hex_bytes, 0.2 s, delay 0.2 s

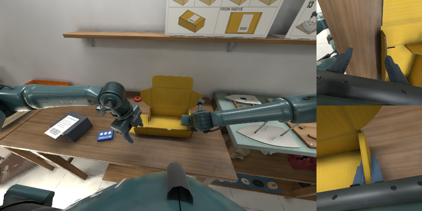R 165 451 371, 3 78 62, 100 2 -8, 9. L -96 387 260, 16 98 7, 41 -13 90, 72. Base. Head 8 42. Camera 478, 0 67 74, 100 0 0

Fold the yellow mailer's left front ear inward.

800800800800800800FFF8467A1921836773702593800800800800800
